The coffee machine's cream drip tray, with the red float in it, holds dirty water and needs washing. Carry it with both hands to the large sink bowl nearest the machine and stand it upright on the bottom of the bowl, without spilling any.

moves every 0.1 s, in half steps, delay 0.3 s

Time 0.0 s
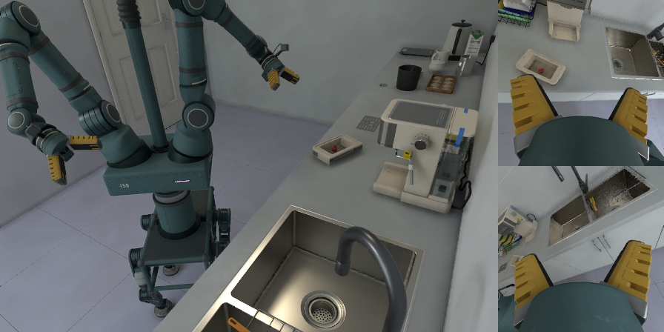C533 R387608428581541458443537427087e327535511 L529609549555559441435487425087e451529534

hold
R500506500 L500506500
R500520500e500518500 L500520500e501518502
R500536500e500536500 L500536500e500536500
R500546500e500546500 L500546500e500546500
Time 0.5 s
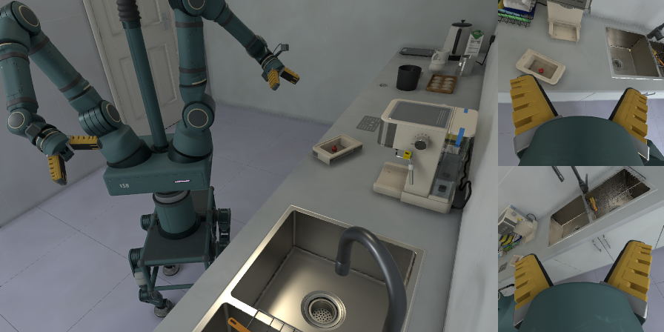C533 R387608428581541458443537427087e327535511 L529609549555559441435487425087e451529534

R500544500e500544500 L500544500e500542500
R500540500e500542503 L500538500e496542498
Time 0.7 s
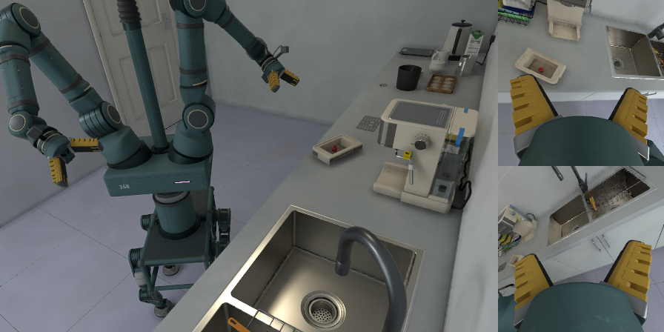C533 R387611428581541458443537427087e327536511 L529613549555559441435487425087e452531534

R500522500e499530506 L500522500e493530498
hold
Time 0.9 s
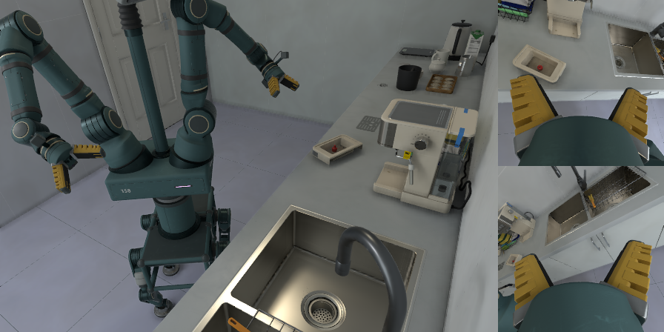C533 R387616428581541458443537427087e327541511 L529618549555559441435487425087e452535534

hold
hold
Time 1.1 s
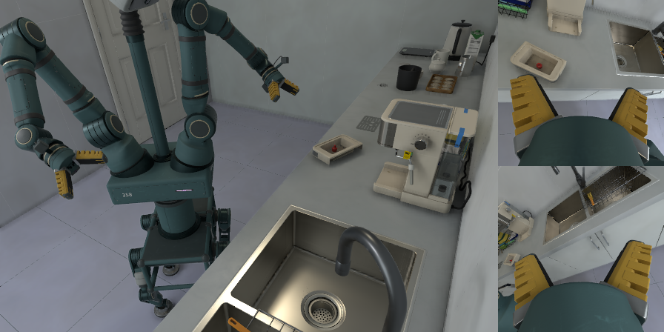C533 R387620428581541458443537427087e327546511 L529621549555559441435487425087e452540534

hold
hold
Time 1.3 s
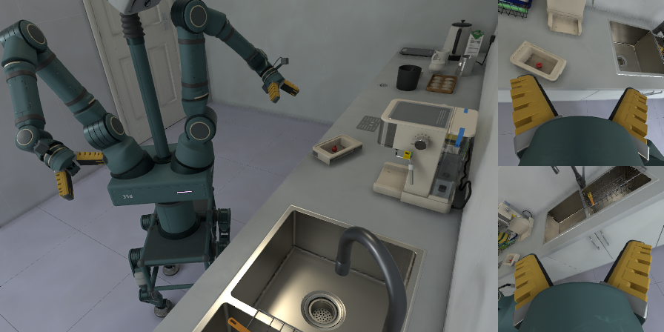C533 R387620428581541458443537427087e327548512 L529621549556559441435487425087e451542534

R511504501 L503502500
R527506502 L508506501
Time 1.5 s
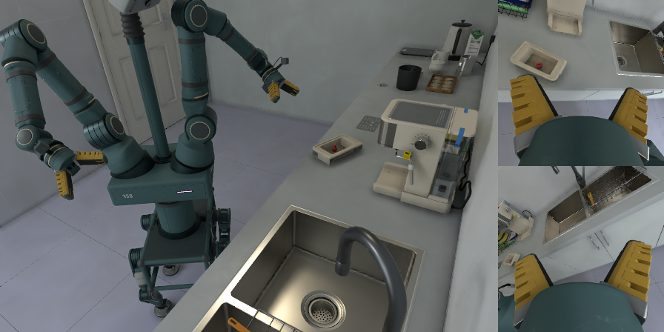C533 R387620428581541458443537427087e327547512 L529622549555559441435487425087e451542534

R547510504501500502500 L516510500501500502500
R565514508504500505500 L520512502504502502500
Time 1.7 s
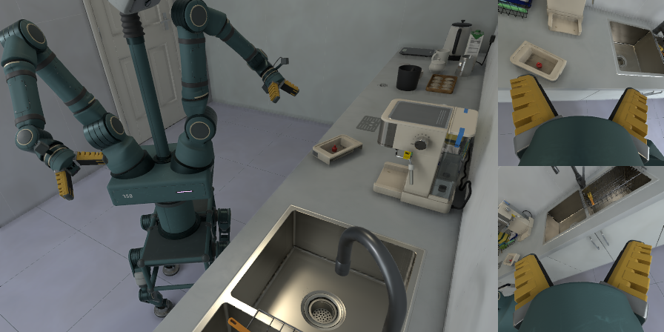C533 R387620428581541458443537427087e327547511 L529622549555559441435487425087e451542534

R581516510505502506500 L521514504505504503500
R595520511507504509500 L522516503508504507500
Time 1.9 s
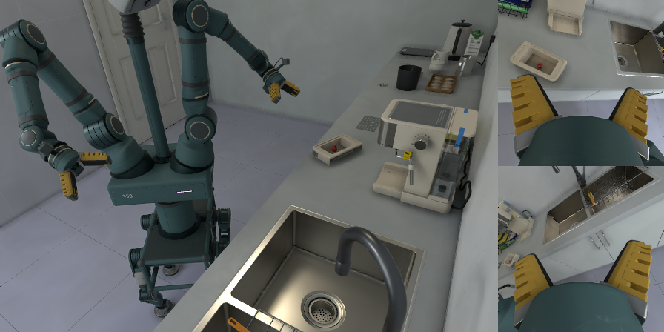C533 R391621428581541458443537427087e327548510 L530622549555559441435487425087e453542534

R600520510510504510500 L527518502511506507500
R603520511510502510500 L531520504511508507500
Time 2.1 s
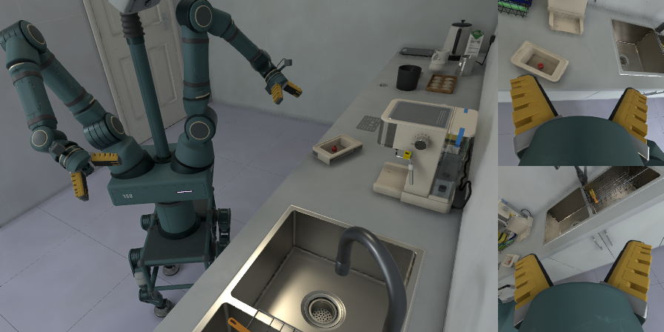C533 R398622429580544458442537427087e329548508 L532624550554561442434488426087e455542534

R603520511509502511500 L534522504512508509500
R604522512509504511500 L535524506513508510500
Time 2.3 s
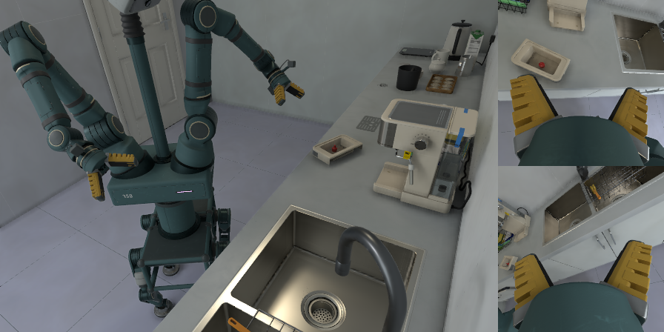C533 R409625430577548458439537429087e331548504 L535625550552564443433488427087e458542534

R604522512510504510500 L538524506514508512500
R602522514510504510500 L539524505516508510500
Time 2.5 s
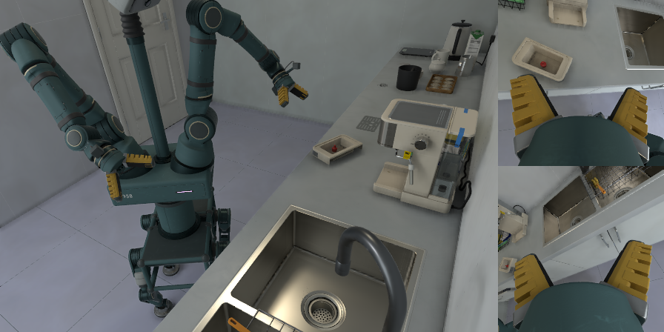C533 R420627431575552460438537431087e335548498 L538628550548567444431489428087e463543534

R599522516509504511500 L537524504515508509500
R599522519509504511500 L535524506513508510500
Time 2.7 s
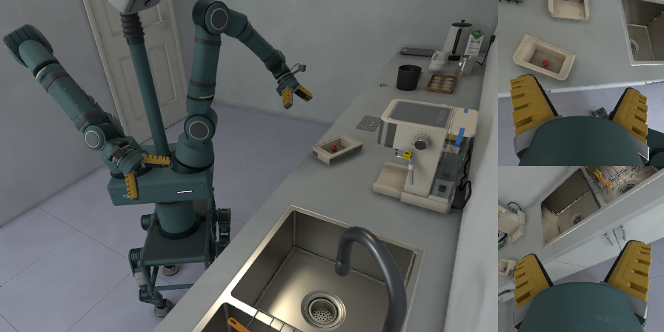C533 R431629432573557461435537433087e342548492 L542630551543572446429490430087e468544534

R599522522510502510500e605504507 L537524504513508510500
R598522527510502510500e599510509 L537524504515508509500
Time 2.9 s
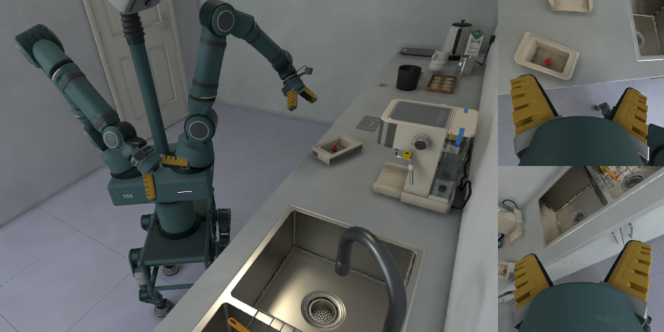C533 R442632433570561462433537436087e352548489 L546633551539577449427491432087e473545534

R597522533509504511500 L537524504515508509500
R589522532507504509500 L535522506513508510500
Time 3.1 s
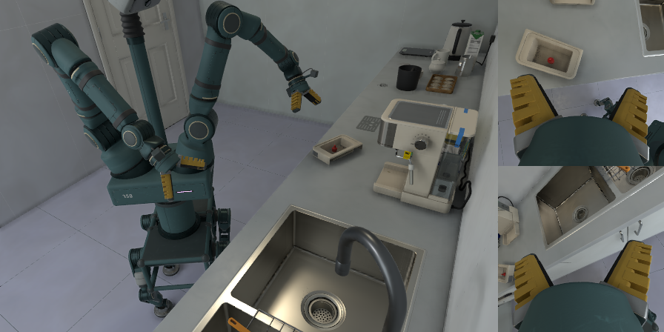C533 R453634436567565464431536438087e363548489 L550635552534580451426491434087e478547534

R557514521505502506500 L522514503
R519506508 L508506501504502502500
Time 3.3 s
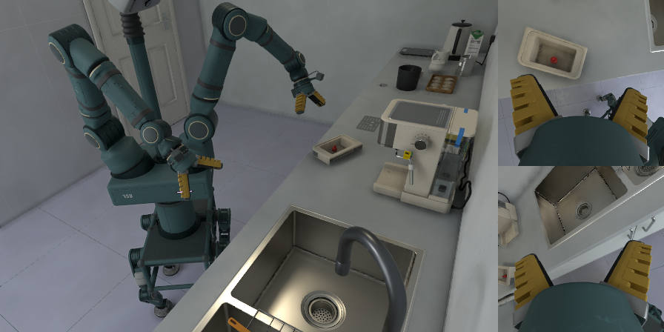C533 R463637439564569466429536440087e374549489 L554638552530584455424493436087e482548533

L497498500
hold
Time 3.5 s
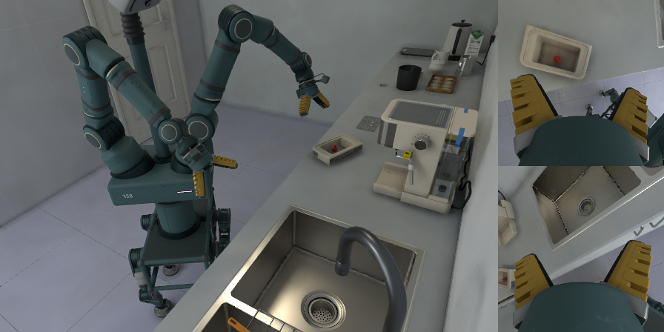C533 R473639442561572467427535441087e383551490 L558640553526587458422492437087e487550533

hold
hold
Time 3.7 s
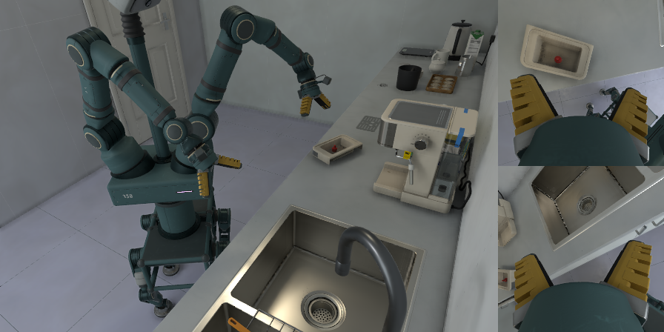C533 R473639442561572467427535442087e385552490 L558640553525587458422493438087e488551533

hold
R500500500
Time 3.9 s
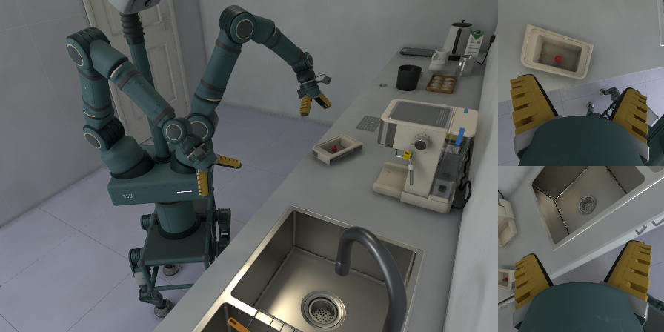C533 R473639442561572467427535442087e385552490 L558640553525587459422493438087e488551533

hold
hold
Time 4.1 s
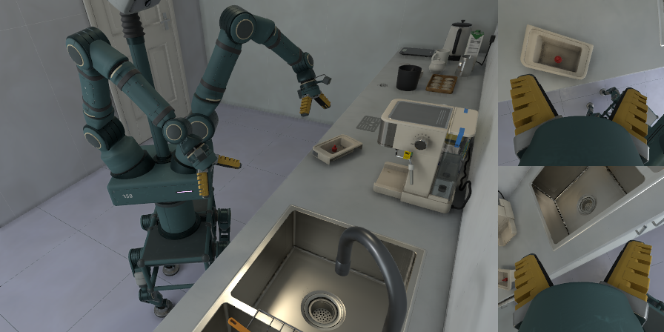C533 R473639442561572467427535442087e385552490 L558640553525587459422493438087e488551533

hold
hold
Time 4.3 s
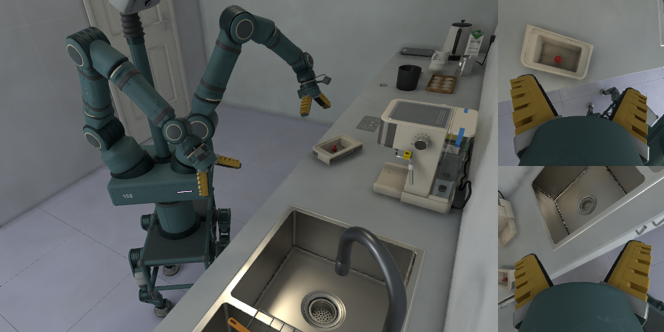C533 R473639442561572467427535442087e385552490 L558640553525587459422493438087e488551533

hold
Le498500507
Re493502491
hold
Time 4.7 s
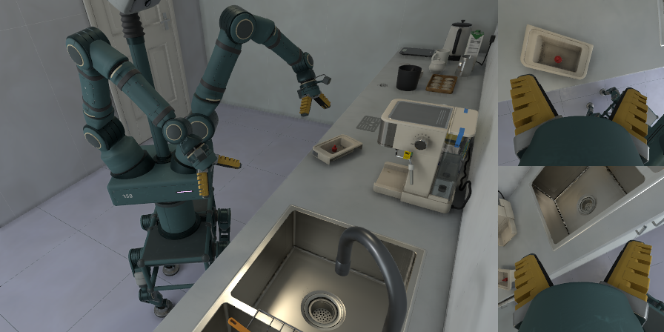C533 R473639442561572467427535442087e385552490 L558640553525587459422493438087e488551533

hold
Re490502485
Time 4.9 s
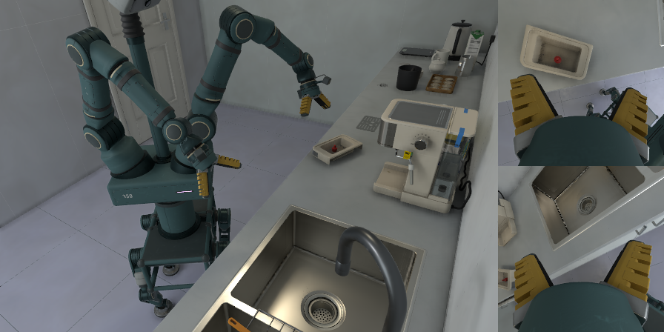C533 R473639442561572467427535442087e385552490 L558641553525587458422493438087e488551533

hold
Re485506478
